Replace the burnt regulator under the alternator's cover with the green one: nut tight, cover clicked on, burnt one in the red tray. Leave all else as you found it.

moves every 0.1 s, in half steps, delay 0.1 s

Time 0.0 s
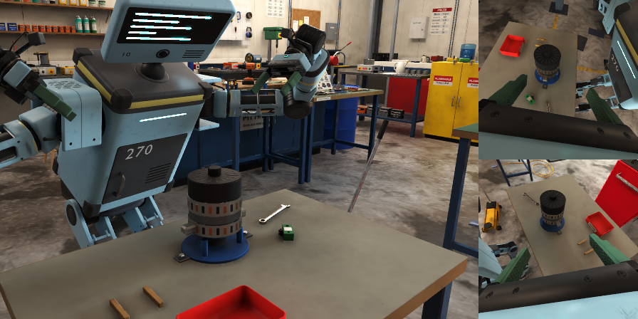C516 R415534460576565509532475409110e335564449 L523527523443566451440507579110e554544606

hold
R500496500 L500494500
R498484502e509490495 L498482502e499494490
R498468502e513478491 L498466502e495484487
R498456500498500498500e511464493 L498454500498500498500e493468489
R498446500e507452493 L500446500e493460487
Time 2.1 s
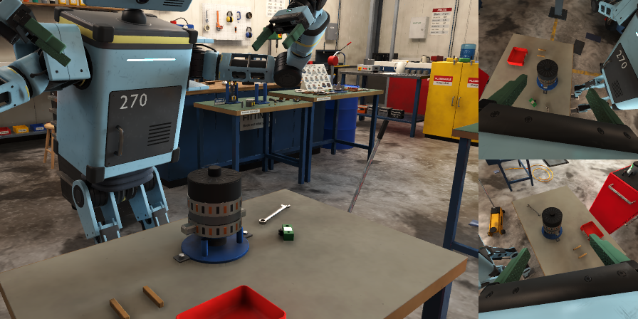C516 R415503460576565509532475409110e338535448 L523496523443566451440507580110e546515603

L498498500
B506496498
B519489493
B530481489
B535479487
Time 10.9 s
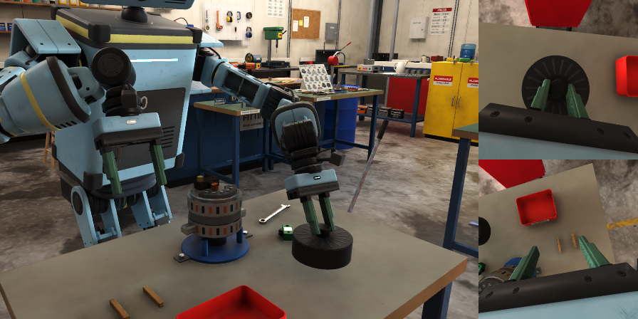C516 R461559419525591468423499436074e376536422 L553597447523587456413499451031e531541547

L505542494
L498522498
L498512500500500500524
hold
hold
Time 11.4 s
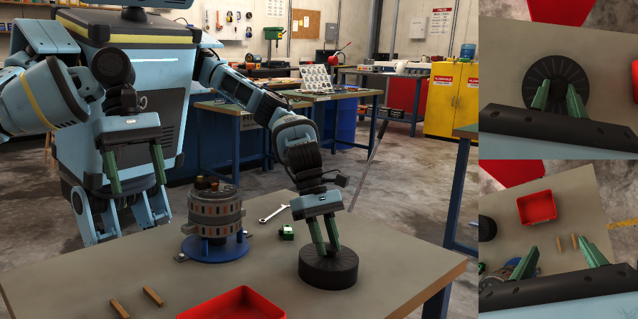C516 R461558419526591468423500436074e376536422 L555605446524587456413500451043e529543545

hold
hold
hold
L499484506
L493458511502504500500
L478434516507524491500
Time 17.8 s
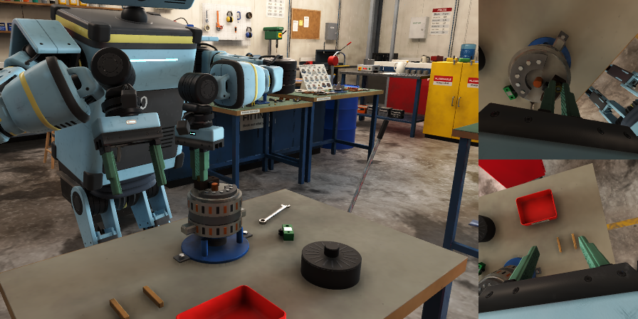C516 R461559419526591468423500436074e376536422 L482575481501600500406501534012e532517538

L500498502500386500500
L500498502500388500500
L500500502500388500500
L500500502500388500500
L500498502500386500500
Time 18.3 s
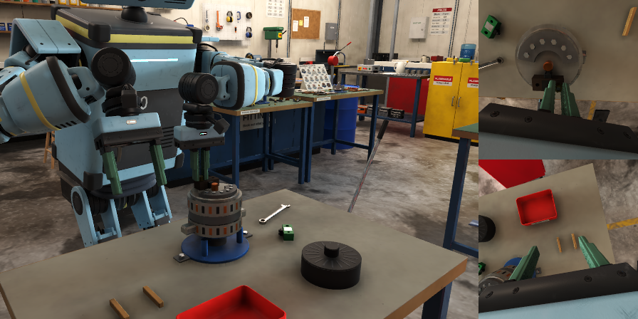C516 R461558419526591468423500436074e376536422 L482575481501600500418501443012e532519539

L500498502500386500500
L500498502500388500500e500502500
L500498502500388500500
L500498502500394500500
L500498502500428500500
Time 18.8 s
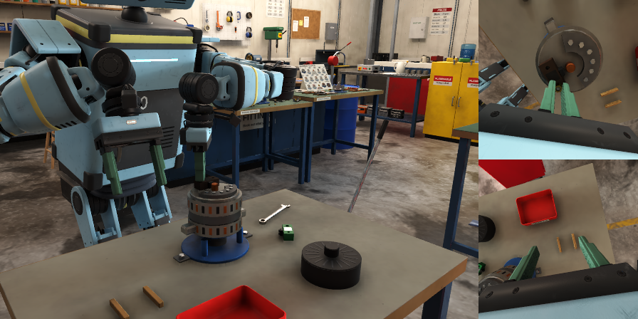C516 R461559419526591468423500436074e376536422 L482575481501600501508500400012e532521539

L500498500500466500510
L500500500500488500509
hold
hold
L500500500
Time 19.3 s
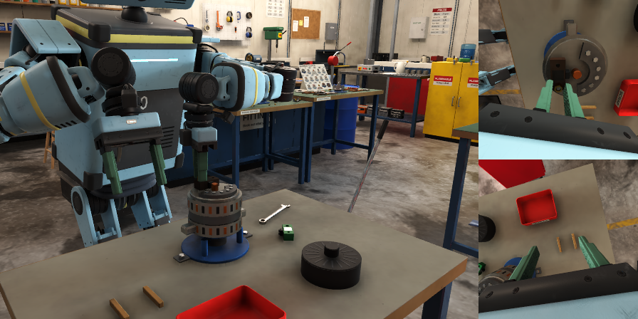C516 R461558419526591468423500436074e376536422 L482574481501600501542500409021e531522539

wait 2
L500500500500548500500
L500500500500596500500
L500500500500614500500
L500500500500616500500
L500500500500616500500
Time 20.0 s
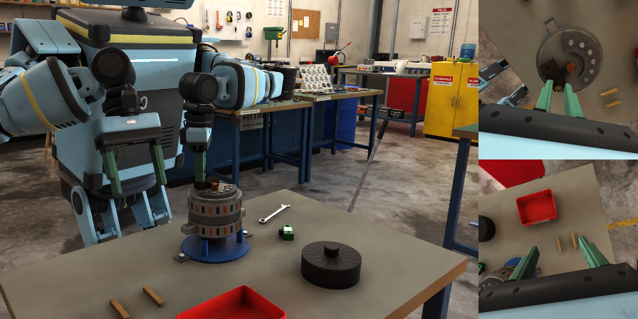C516 R461558419526591468423500436074e376536422 L482574481501600501477501403021e532520539

L500500500500616500500
L500500500500618500500
L500500500500616500500
L500500500500616500500
L500500500500616500500
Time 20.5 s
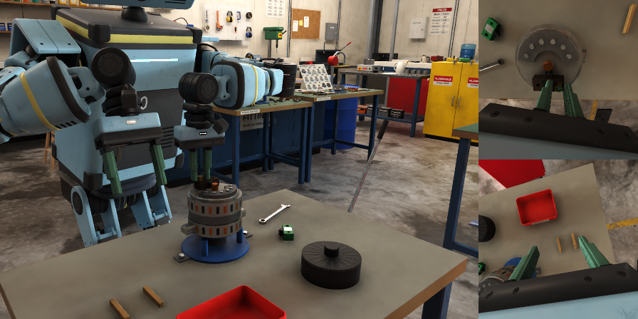C516 R461558419526591468423500436074e376536422 L482574481501600501403502475021e532518538

L500500500500616500500
L500500500500616500500
L500500500500616500500
L500500500500616500500
L500500500500616500500
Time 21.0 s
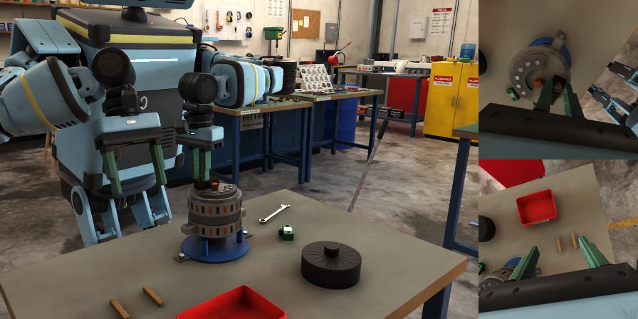C516 R461558419526591468423500436074e376536422 L482575481502600500432501573021e532516538

L500500500500616500500
L500498500502618500500
L500500500502616500500
L500500500500616500500
L500500500500616500500
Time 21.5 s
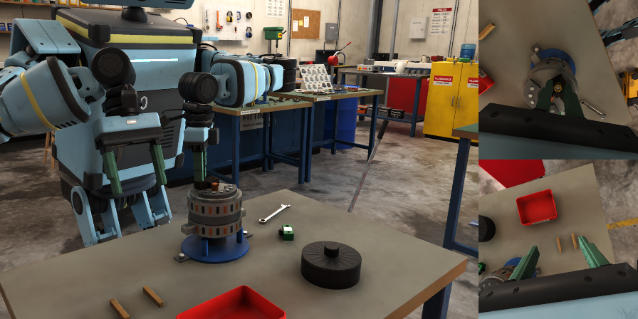C516 R461558419526591468423500436074e376536422 L482574481502600501522499597021e532515538

L500500500500616500500
L500500500500616500500
L500500500500616500500
L500500500502610500500
L500500500502576500500
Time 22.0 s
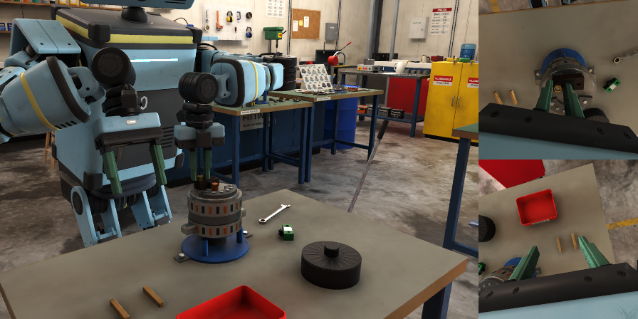C516 R461558419526591468423500436074e376536422 L482574481501600500599499516021e532514538

L500500500500536500479
hold
hold
hold
hold
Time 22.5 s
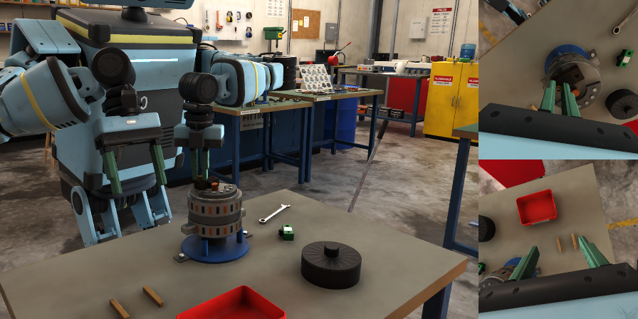C516 R461558419526591468423500436074e376536422 L482574481501600500600499491012e532514538

hold
L500500500500452500500
L500500500500404500500
L500500500500386500500e500496500
L500500500500384500500
L500500500500384500500
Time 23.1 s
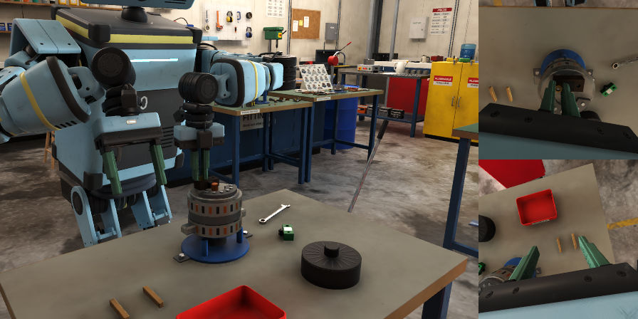C516 R461558419526591468423500436074e376536422 L481574481501600501578499563012e532514538

L502500500500384498500
L502500500500384498500
L502500500500382500500
L502500500498382500500
L502500502498384500500
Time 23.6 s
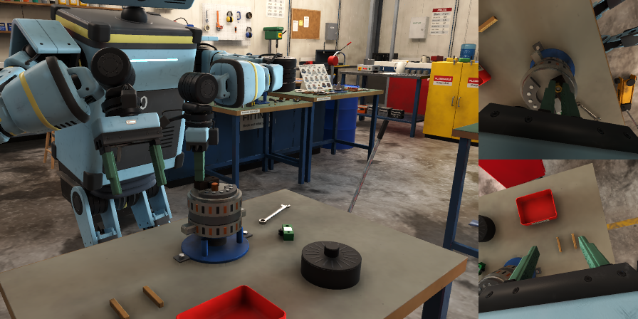C516 R461558419526591468423500436074e376536422 L481574481501600500481500598012e532515538

L502500502500384500500
L502500502500384500500
L502500502500384500500
L502500502500384500500e500498498
L502500502500384500500
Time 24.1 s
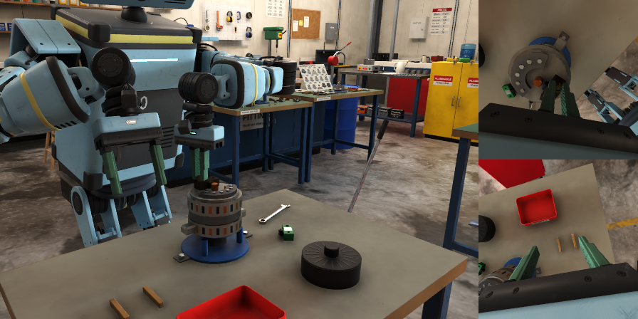C516 R461559419526591468423500436074e376536422 L481574481501600500408501540012e532517538

L502500502500382500500
L500500502500382500500
L500500502500384500500
L500500502500384500500
L500498502500384500500
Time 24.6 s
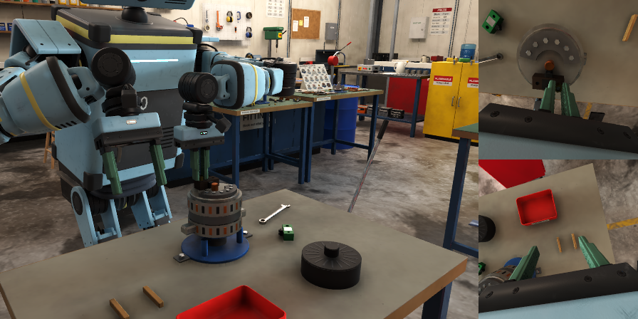C516 R461558419526591468423500436074e376536422 L482574481502600500429501429012e532518538

L500500502500384500500
L500500502500384500500
L500500502500384500500
L500500502500390500500
L500500502500426500500
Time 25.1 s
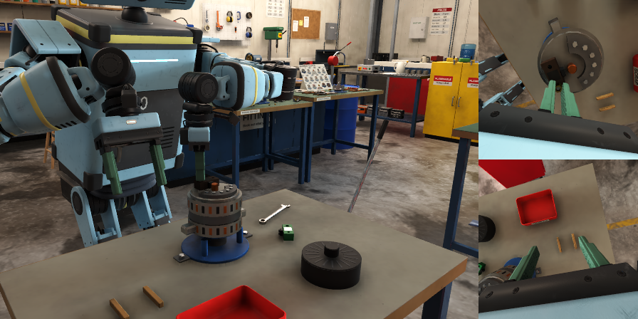C516 R461558419526591468423500436074e376536422 L482574481502600501527500404012e531521539

L500500500500466500510
L500500500500488500509
hold
hold
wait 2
L500500500500548500500
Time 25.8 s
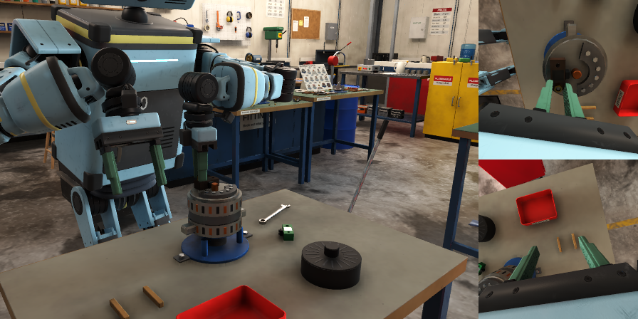C516 R461558419526591468423500436074e376536422 L482574481502600501542500409021e531522539

L500500500500596500500
L500500500500616500500
L500500500500616500500
L500498500500616500500
L500498500500616500500
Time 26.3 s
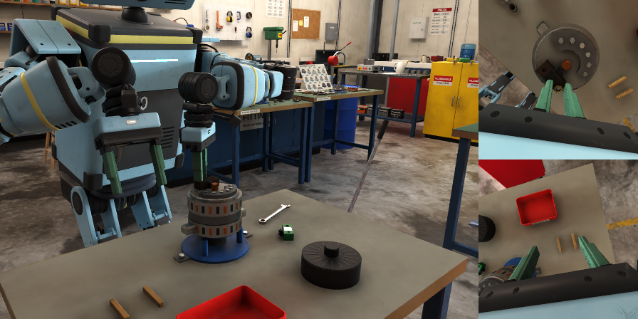C516 R461558419526591468423500436074e376536422 L482574481502600501456501410021e532520538

L500500500500616500500
L500502500500616500500
L500500500502616500500
L500500502502616500500e500486500
L500500500500616500500
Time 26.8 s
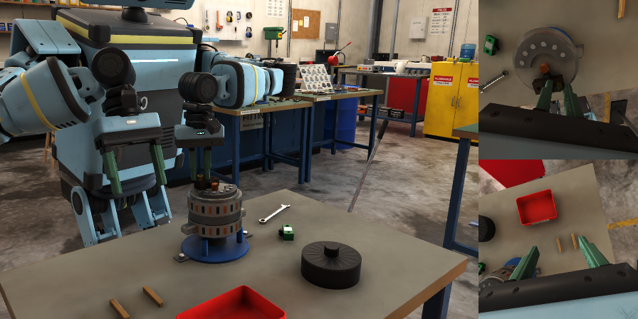C516 R461558419526591468423500436074e376536422 L482574481502600501400502496021e532517538

L500500500500616500500
L500500500500618500500
L500500500500616500500
L500500500500616500500
L500500500502616500500
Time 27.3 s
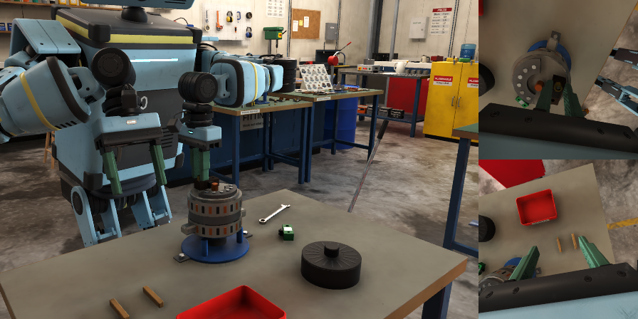C516 R461559419526591468423500436074e376536422 L482574481502600500449501586021e532515538

L500500500502616500500
L500500500500616500500
L500500500500616500500
L500500500502616500500
L500500500502618500500
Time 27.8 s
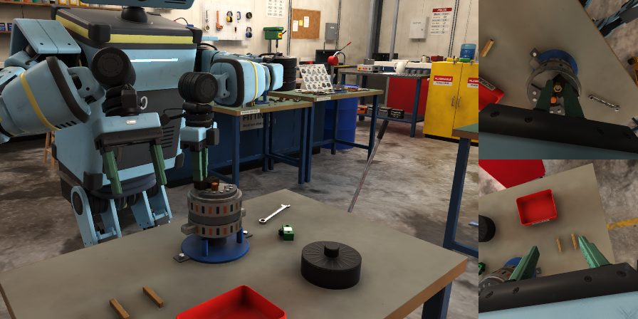C516 R461558419526591468423500436074e376536422 L482574481502600500542499591021e532514538

L500500500500616500500
L500500500500616500500
L500500500500610500500
L500500500500576500500
L500500500500536500479
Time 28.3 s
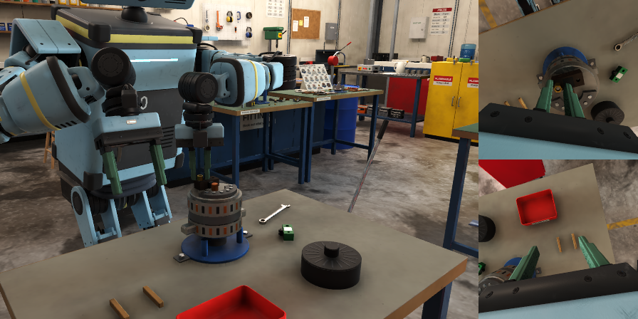C516 R461558419526591468423500436074e376536422 L482574481502600500600498507021e532514538

hold
hold
hold
hold
hold
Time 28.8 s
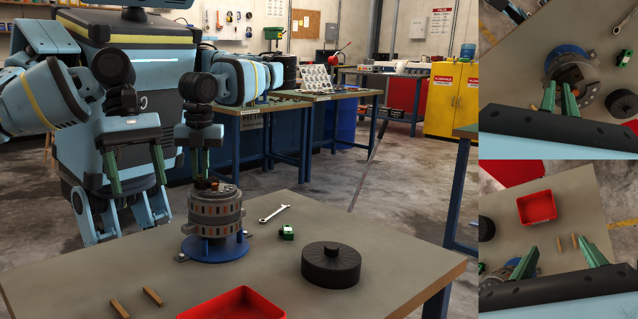C516 R461558419526591468423500436074e376536422 L482574481501600500600499491012e532514538

L500500500500452500500
L500500500500404500500
L500500500500386500500
L500500500500386500500e500498498
L500500500500384500500
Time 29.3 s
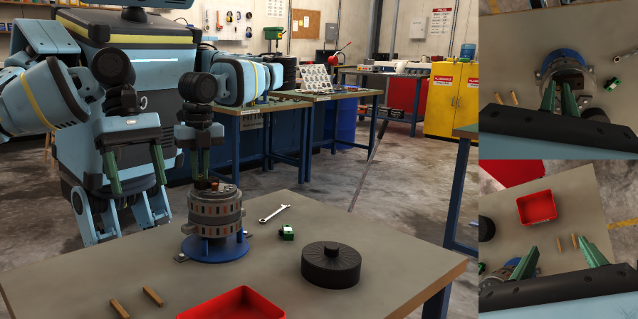C516 R461558419526591468423500436074e376536422 L481574481502600500584499554012e532514538

L502500500500384500500
L502500500500382500500
L502500500500382500500
L502500500500384500500
L502500500500384500500
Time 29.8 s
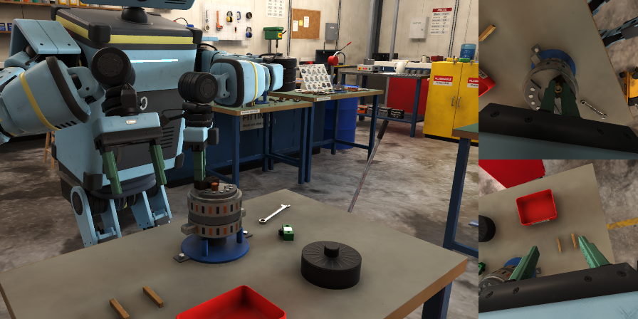C516 R461558419526591468423500436074e376536422 L481574481501600500502500600012e532515538

L502500502500384500500
L502500502500384500500
L502500502500384500500
L502500502500384498500e500498500
L502498502500382498500
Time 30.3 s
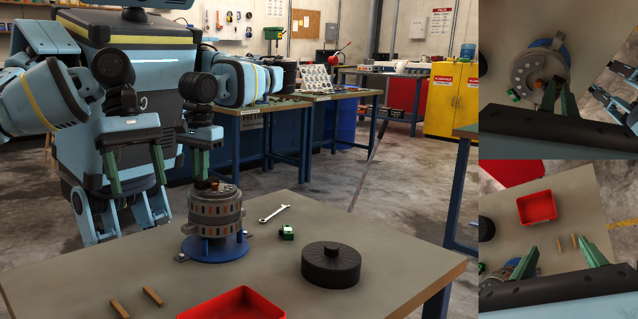C516 R461559419526591468423500436074e376536422 L481574481501600500408501540012e532517538

L502498502500382500500
L502498502500384500500
L500498502500384500500
L500498502500384500500
L500498502500384500500
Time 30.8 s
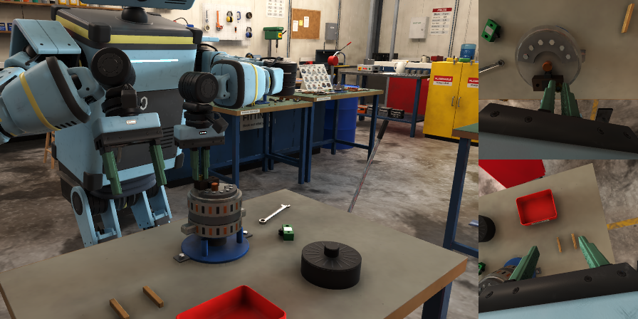C516 R461558419526591468423500436074e376536422 L482574481501600500422501438012e532518538

L500498502500384500500
L500498502500384500500
L500498502500384500500
L500498502500390500500e498502500
L500498502500426500500
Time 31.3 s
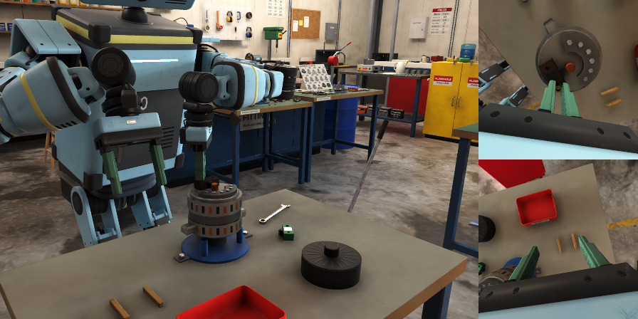C516 R461558419526591468423500436074e376536422 L482574481501600500507500400012e532521539

L500500500500464500510
L500500500500488500509
hold
hold
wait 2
L500500500500548500500
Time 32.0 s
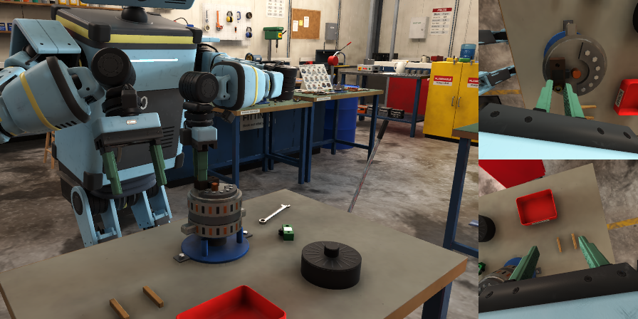C516 R461559419526591468423500436074e376536422 L482574481501600500541500409021e532521539

L500500500500596500500
L500500500500614500500
L500500500500614500500
L500498500500616500500
L500498500500618500500
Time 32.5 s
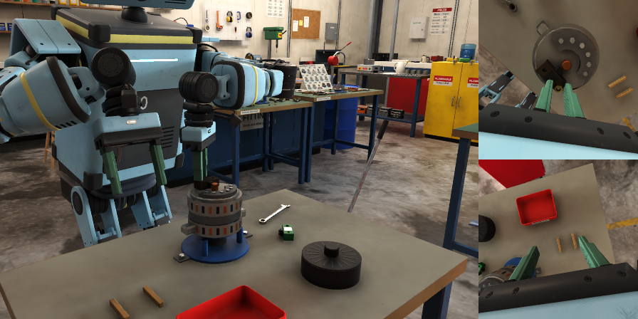C516 R461558419526591468423500436074e376536422 L482574481501600501457501410021e532519539

L500500500500618500500
L500502500500616500500
L500500500500616500500
L498500500500616500500
L498500500500616500500
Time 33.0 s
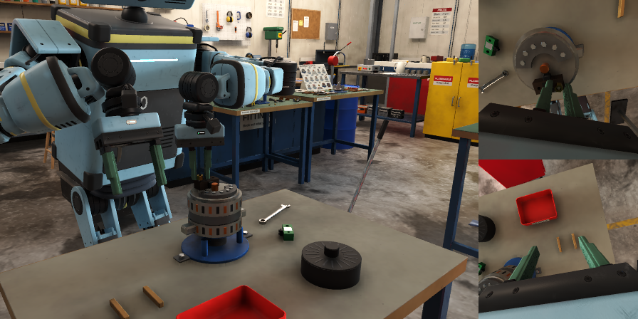C516 R461558419526591468423500436074e376536422 L482574481501600500400501496021e532517538

L500500500500616500500
L502500500500616500500
L502500500500616500500
L500500500500616500500
L500500500500616500500
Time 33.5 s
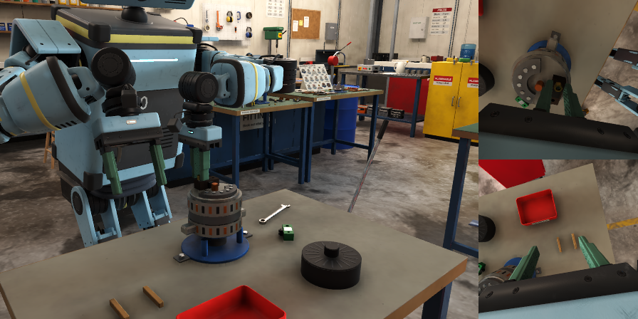C516 R461558419526591468423500436074e376536422 L482574481501600500449501586021e532516538

L500500500500616500500
L500500500502618500500
L500500500502616500500
L498500500500616500500
L500500500500616500500
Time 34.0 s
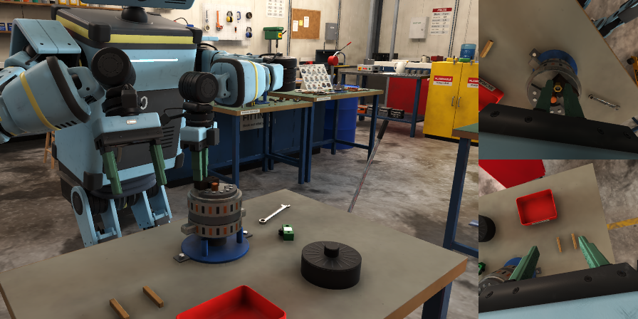C516 R461558419526591468423500436074e376536422 L482574481501600501552499585021e532515538

L500500500500616500500
L500500500500618500500
L500500500500610500500
L500500500500574500500
L500500500500536500479
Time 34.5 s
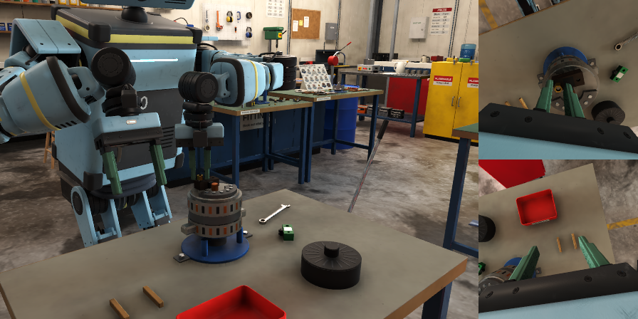C516 R461558419526591468423500436074e376536422 L482574481501600500600499500021e532514538

hold
hold
L500500500500500500500
hold
hold
L500498500500452500500
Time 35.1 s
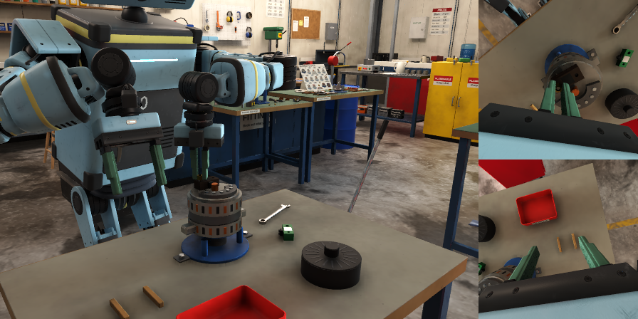C516 R461558419526591468423500436074e376536422 L482574481501600500600499490012e532514538

L500498500500404500500e500496498
L500498500500384500500
L500498500500384500500
L500498500500384500500
L500498500500384500500
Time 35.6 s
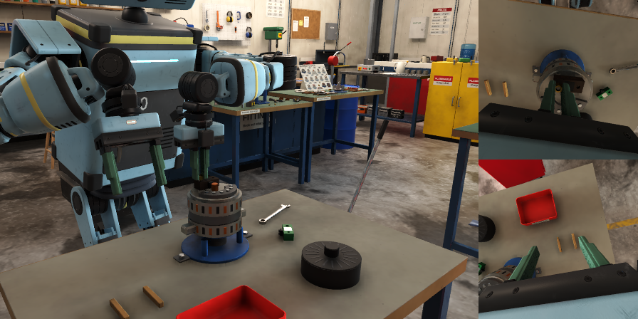C516 R461558419526591468423500436074e376537422 L481574481501600500571499571012e532514538

L502498500500384500500
L502498500500384500500
L502498500500382500500
L502498502500382500500
L502498502500384498500
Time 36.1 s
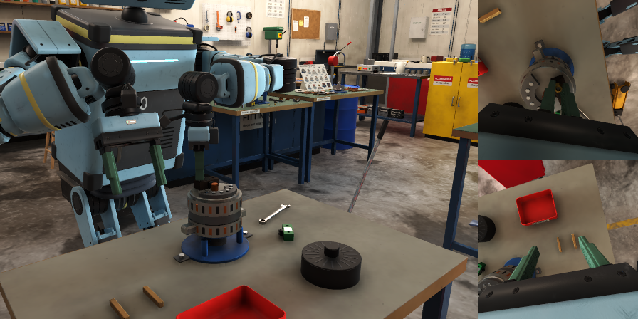C516 R461558419526591468423500436074e376537422 L481574481501600500470500596012e532516538

L502498502500384500500e500496500
L502498502500384500500
L502498502500384498500
L502498502500384498500
L500498502500384500500
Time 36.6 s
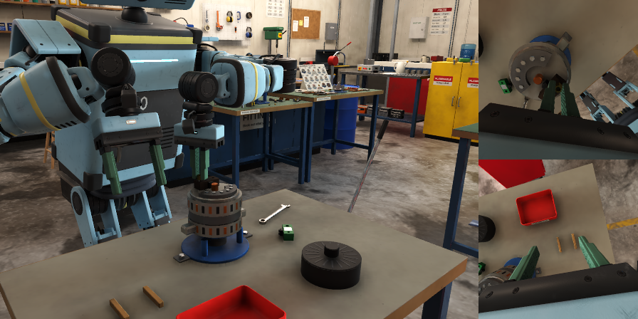C516 R461559419526591468423500436074e376536422 L482574481501600500402501519012e532516538

L500498502500384500500
L500498502500384500500
L500498502500382500500
L500498502500384500500
L500498502500384500500
